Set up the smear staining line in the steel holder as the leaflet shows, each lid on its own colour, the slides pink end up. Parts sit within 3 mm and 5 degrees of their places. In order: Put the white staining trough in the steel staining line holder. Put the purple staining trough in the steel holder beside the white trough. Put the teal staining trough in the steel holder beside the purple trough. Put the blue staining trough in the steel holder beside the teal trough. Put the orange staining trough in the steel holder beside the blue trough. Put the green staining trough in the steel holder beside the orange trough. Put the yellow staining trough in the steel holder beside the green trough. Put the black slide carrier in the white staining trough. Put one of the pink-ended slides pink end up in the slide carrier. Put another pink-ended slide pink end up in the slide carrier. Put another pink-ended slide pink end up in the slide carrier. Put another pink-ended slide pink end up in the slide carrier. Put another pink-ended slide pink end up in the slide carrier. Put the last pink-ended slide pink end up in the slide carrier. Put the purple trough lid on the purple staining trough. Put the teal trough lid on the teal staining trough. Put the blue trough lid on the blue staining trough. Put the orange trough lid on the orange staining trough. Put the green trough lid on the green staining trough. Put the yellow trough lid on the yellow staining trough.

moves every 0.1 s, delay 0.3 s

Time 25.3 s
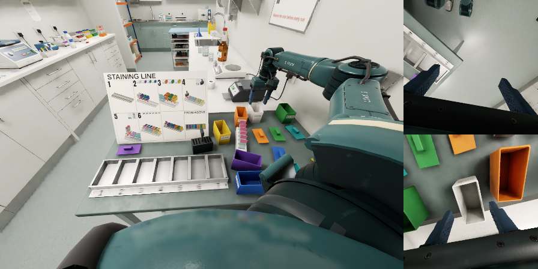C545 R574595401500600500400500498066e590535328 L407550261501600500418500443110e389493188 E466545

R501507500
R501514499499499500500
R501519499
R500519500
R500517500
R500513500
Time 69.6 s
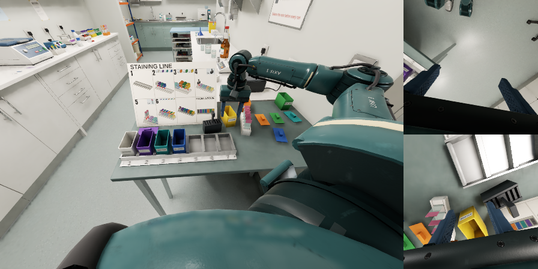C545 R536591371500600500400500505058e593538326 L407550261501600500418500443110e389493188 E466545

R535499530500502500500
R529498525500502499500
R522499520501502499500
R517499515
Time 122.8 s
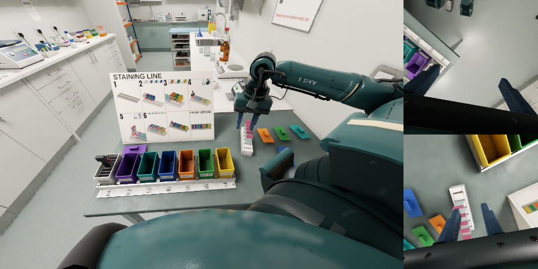C545 R544587345499600497401500517038e608540309 L407550261501600500418500443110e389493188 E466545

R502503501
hold
hold
R500506500
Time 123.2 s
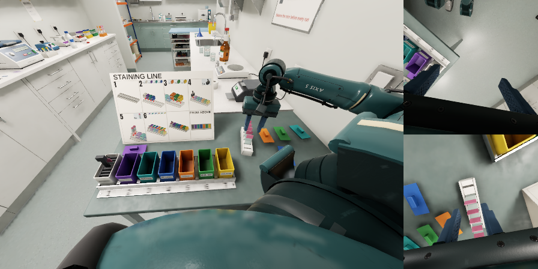C545 R551592347500600497402500519038e611543304 L407550261501600500418500443110e389493188 E466545

R499513500
R500517499499500499500
R500517500
R500514500500500500500
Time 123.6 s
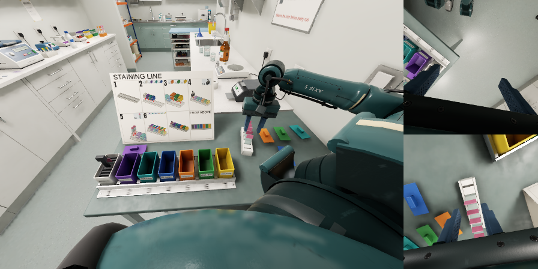C545 R551593347500600497402501519038e611543305 L407550261501600500418500443110e389493188 E466545

R500511500
R500506500
hold
hold
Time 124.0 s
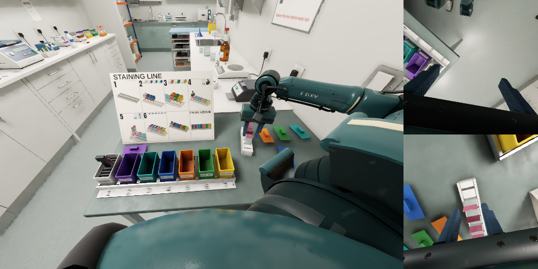C545 R551600347501600496402501519038e611543305 L407550261501600500418500443110e389493188 E466545

hold
R500500500500500500484
hold
hold
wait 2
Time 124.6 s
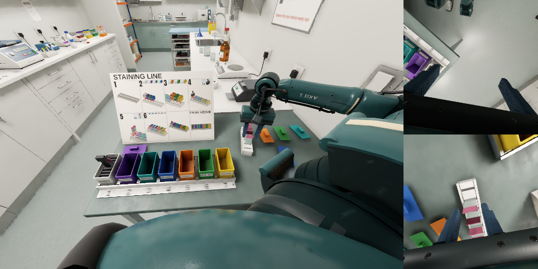C545 R551601347501600496402501519038e611543305 L407550261501600500418500443110e389493188 E466545

hold
R499492500
R500478500
R492467499
R478465497500499500500
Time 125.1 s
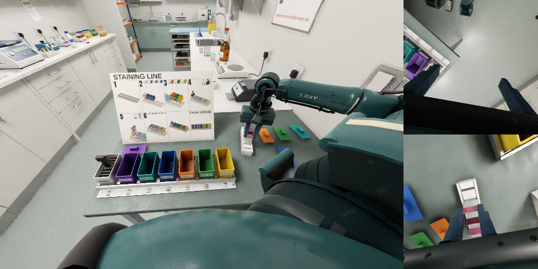C545 R551601347501600496402501519025e611543305 L407550261501600500418500443110e389493188 E466545

R462471496500498500500
R452481496500497500500
R446488496500497500500
R445492495500497501500e462476535
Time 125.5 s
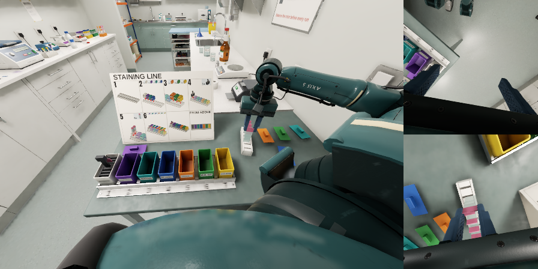C545 R547589346500600497402501518025e609541308 L407550261501600500418500443110e389493189 E466545

R445493495500497501500
R445492496501497501500
R444493495500497501500
R444492495500497501500
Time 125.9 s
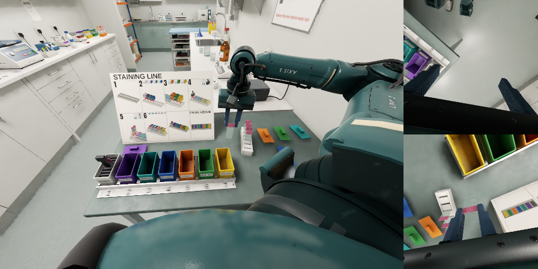C545 R526583345501600497401501514025e596533323 L407550261501600500418500443110e389493188 E466545

R444492495500497501500
R445492495501497501500
R444492495501497501500e446485511
R445493494501497500500
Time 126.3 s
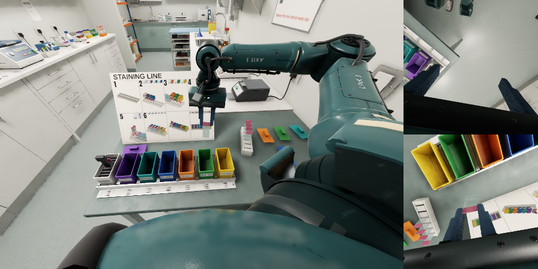C545 R503580343501600497400501510025e577524334 L407550261500600500418500443110e389493188 E466545

R445492494501497500500
R446493492500497501500
R445492491500497501500
R446493489501497501500
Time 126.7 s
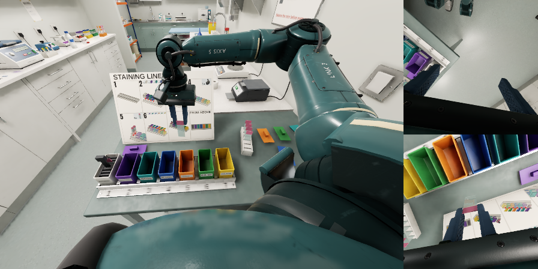C545 R480577341501600498400501505025e554519340 L407550261500600500418500443110e389493188 E466545

R446492486501496501500e447494488
R448492484
R449492480501497501500
R450493475501497501500
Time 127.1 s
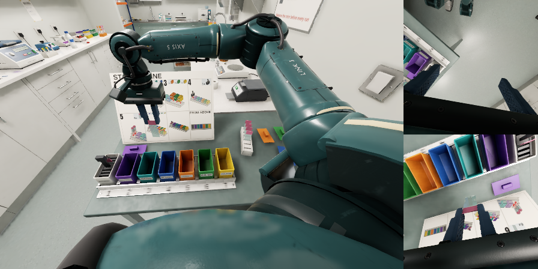C545 R457574338501600498400501501025e531517338 L407550261500600500418500443110e389493188 E466545

R453498473501497500500
R456505473500497500500
R466515479
R480524488501499501500
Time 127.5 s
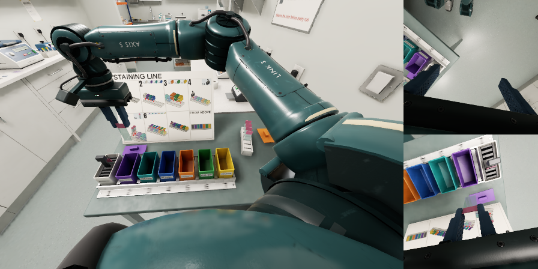C545 R436570330500600499400500497025e510516331 L407550261500600500418500443110e389493188 E466545

R492528496501499501500
R498524499
R500515500
R501507501
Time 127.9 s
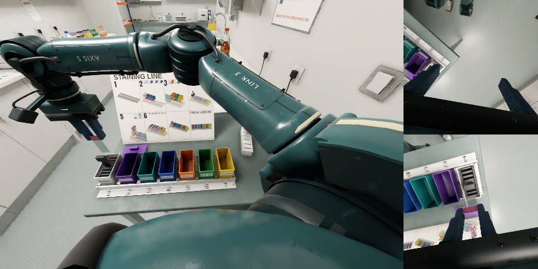C545 R421576321501600500400501494025e496520323 L407550261501600500418500443110e389493189 E466545

hold
hold
hold
R500505499500500499500
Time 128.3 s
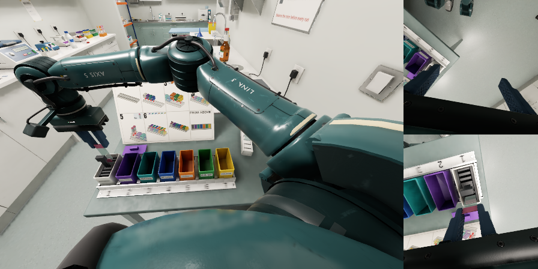C545 R421583321500600500400500493025e495524323 L407550261501600500418500443110e389493188 E466545

R500510499
R500513499500501499500
R500512500
R500512500
R500512500
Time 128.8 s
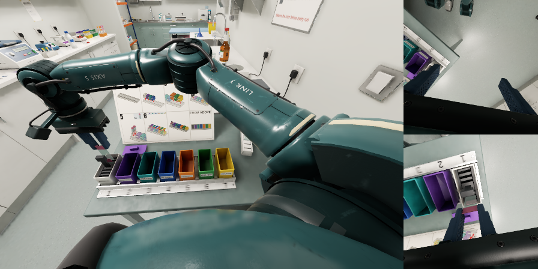C545 R421585321501600500400501493025e495525323 L407550261501600500418500443110e389493188 E466545

R500512500
R500512500
R501512500
R501512500
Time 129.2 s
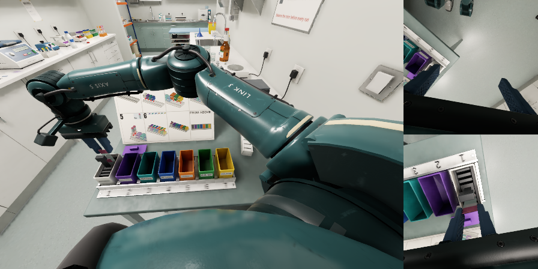C545 R421590321501600500400501494025e494527323 L407550261501600500418500443110e389493188 E466545

R500512501
R499510501
R500506500
hold
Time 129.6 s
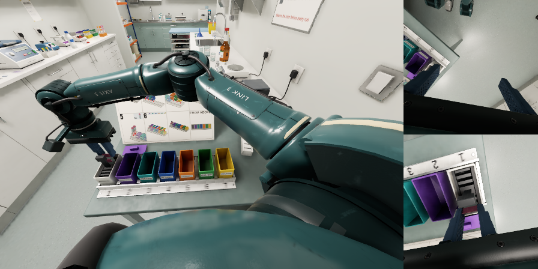C545 R421595320501600500400501494025e494530324 L407550261501600500418500443110e389493188 E466545

R500500500
hold
R500500500500500500513
hold
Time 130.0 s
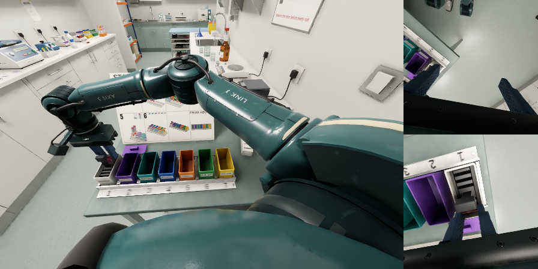C545 R421598321501600500400501494025e494531324 L407550261501600500418500443110e389493188 E466545

hold
hold
R500498500e500495499
R500485500
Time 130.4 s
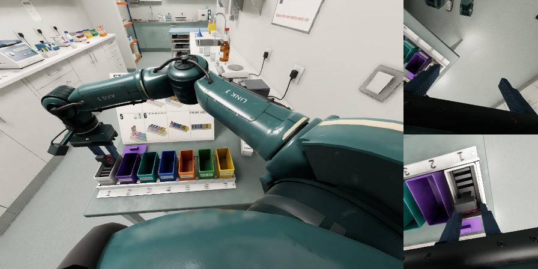C545 R421598321501600500400501494038e494531324 L407550261501600500418500443110e389493188 E466545

R503472500
R517466504
R533470509500502500500
R546481512499503500500
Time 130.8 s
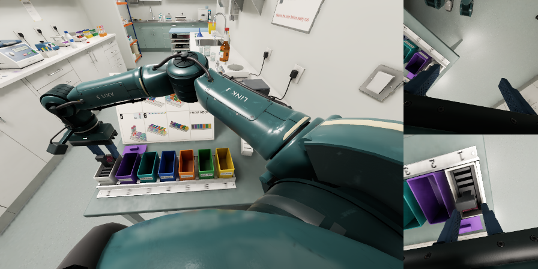C545 R421596321501600500400501494038e494529323 L407550261501600500418500443110e389493188 E466545

R552493513499503500500
R555500514499503499500
R555502514499503499500
R555503515499503499500e553495514
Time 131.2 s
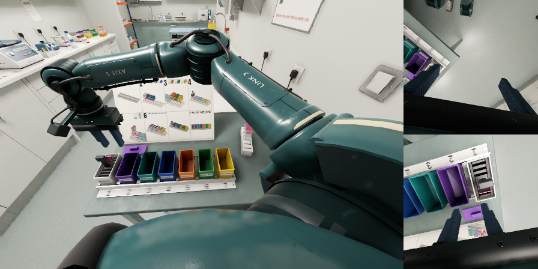C545 R433584323501600500400501496038e506521330 L407550261501600500418500443110e389493188 E466545

R555503515500503499500
R556502515500503499500
R555502514499503500500
R556502514499503500500
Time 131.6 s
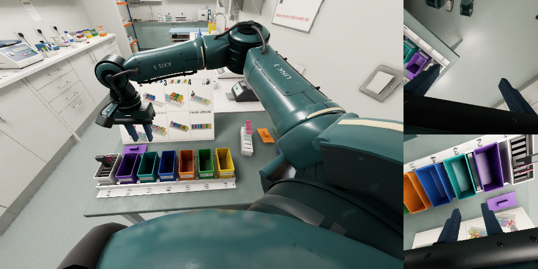C545 R455584329501600499400501500038e528519338 L407550261501600500418501443110e389493188 E466545

R556502515499503499500
R555502515500503499500
R555502514500503499500e554507487
R555502514500503500500
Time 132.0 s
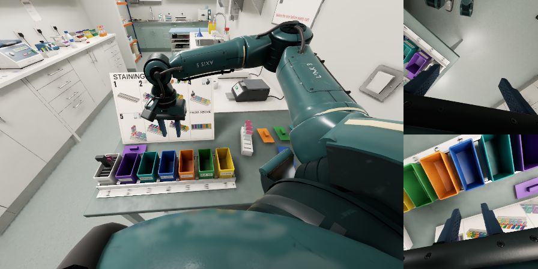C545 R478585335500600498400500505038e552520340 L407550261501600500418501443110e389493188 E466545

R555502515499503500500
R555502515499503499500
R554502515500503499500
R554502514500503499500
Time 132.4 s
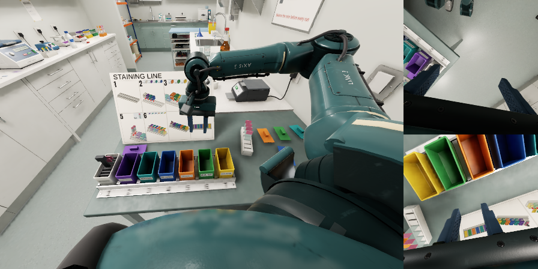C545 R501585340500600498400500509038e575524335 L407550261501600500418501443110e389493188 E466545

R555502514500503499500
R553502514500503499500
R552502514500503499500
R544504512
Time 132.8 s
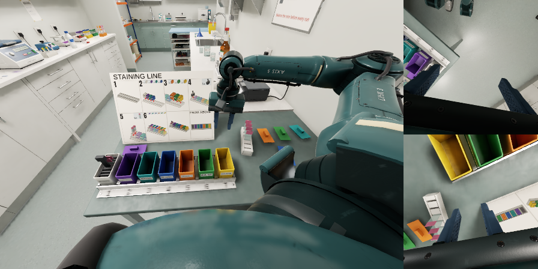C545 R524586346500600497401500513038e595532324 L407550261501600500418501443110e389493188 E466545

R537506510500502500500
R525509507
R515511505500501499500
R506508502
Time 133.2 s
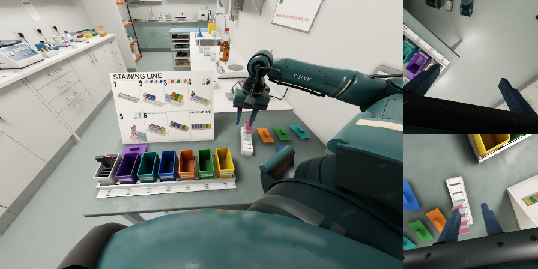C545 R545587351500600497401501517038e607539312 L407550261501600500418500443110e389493188 E466545

hold
R500500500
hold
R500501500
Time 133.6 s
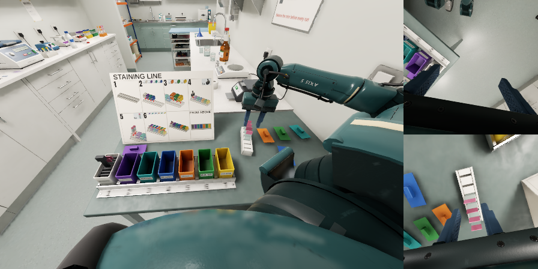C545 R552591353501600497402501518038e609541308 L407550261501600500418500443110e389493188 E466545

R500506499500501500500
R500513499
R500517499
R500517499499500501500
R500515500
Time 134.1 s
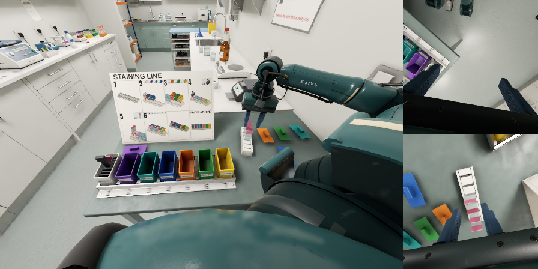C545 R552592353501600497402501519038e610541308 L407550261501600500418500443110e389493188 E466545

R500511500500500500500
R500507500
hold
hold
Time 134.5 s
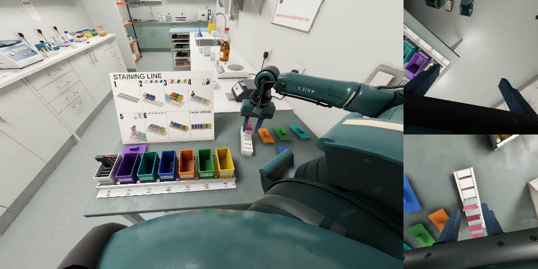C545 R552599353500600496402501519038e610542307 L407550261501600500418500443110e389493188 E466545

hold
R500500500500500500484
hold
hold
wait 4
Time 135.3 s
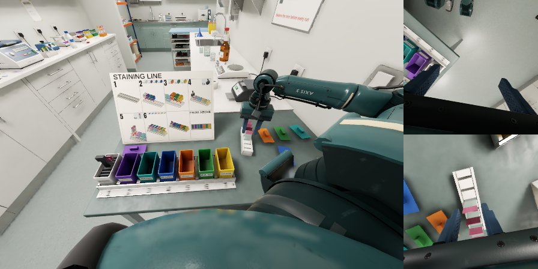C545 R552601353501600496402501519038e610541308 L407550261501600500418500443110e389493188 E466545

hold
R500492500
R500478500
R492467498
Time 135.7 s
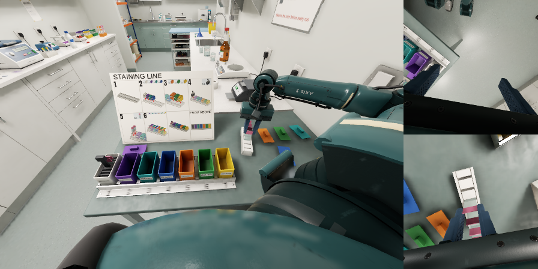C545 R552601353501600496402501519025e610541308 L407550261501600500418500443110e389493188 E466545

R479464495500499500500
R464471491500498500500
R453481489500497500500
R447489487500497500500e472480530
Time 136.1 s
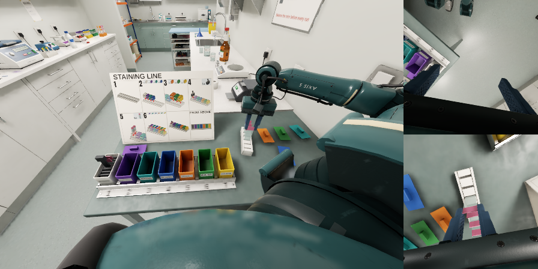C545 R551593352500600496402501519025e609541308 L407550261501600500418500443110e389493188 E466545

R446492487500497500500e469475530
R446492488500497501500
R446493487500497501500
R446493487500497501500
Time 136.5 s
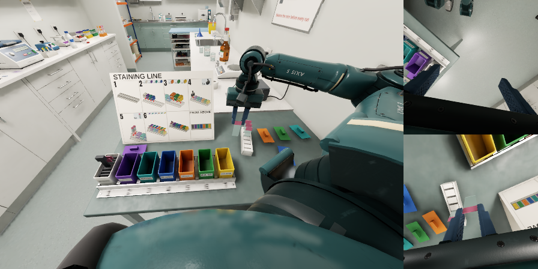C545 R534584348501600497401501515025e601535319 L407550261501600500418500443110e389493188 E466545

R445492487500497501500
R446492488500497501500
R446492487500497501500e449482516
R446492487501497501500
